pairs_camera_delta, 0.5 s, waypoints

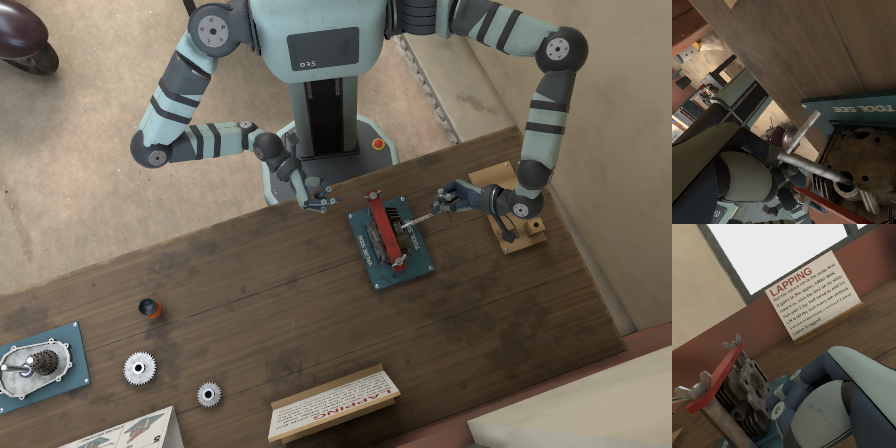R 0 -57 1315, 98 20 9, -16 94 -28, 0, tips 17 37 67, 15 40 104, 5 37 62, -8 34 55. L 216 -33 1262, -90 38 19, 12 67 -74, 0, tips 12 -52 97, 18 -35 102, 3 -24 94, -9 -37 47. Base. Camera 1335, -2 -31 -95

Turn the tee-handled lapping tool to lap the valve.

R: position x=+1 y=+0 z=+0 rotation rx=+0.0 ry=-0.1 rz=+0.0 thumb thumb_x=+0 thumb_y=+0 thumb_z=+0 index index_x=+0 index_y=-1 index_z=+0 middle middle_x=+0 middle_y=+0 middle_z=+0 ring ring_x=+0 ring_y=+0 ring_z=+0 | L: position x=+6 y=+3 z=-2 rotation rx=+23.6 ry=-9.8 rz=-5.5 thumb thumb_x=+6 thumb_y=-19 thumb_z=-15 index index_x=-4 index_y=+14 index_z=-8 middle middle_x=+0 middle_y=+0 middle_z=+0 ring ring_x=+0 ring_y=+1 ring_z=+0 | base forward=+0 left=+0 turn_left=+0.0
